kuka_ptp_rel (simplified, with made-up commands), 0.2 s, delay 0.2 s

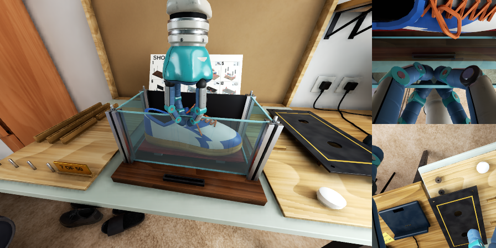R joints 70 85 -45 123 107 -101 10, 362 -334 312, 1 0 -100, 69 73 1, 126, tips 0 -71 123, 96 0 108, 0 71 123, -96 0 109. L joints 87 51 -83 122 -89 78 61, 356 143 169, -2 -1 -100, 89 -45 -2, 7, tips 0 9 122, 10 0 123, 0 -11 123, -11 0 123. Torso joints 438. Base. Head 28 32. Camera 156 41 293, 76 39 -52, 46 -89 0

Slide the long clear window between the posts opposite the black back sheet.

L: PTP_REL {A1 -0.04, A2 0.02, A3 -0.02, A4 0.08, A5 -0.06, A6 -0.03, A7 0.05}
L: GRIP(13.9)
L: SET_thumb({thumb_x 0.0, thumb_y 1.6, thumb_z 1.2})
L: SET_index({index_x 1.7, index_y 0.0, index_z 1.0})
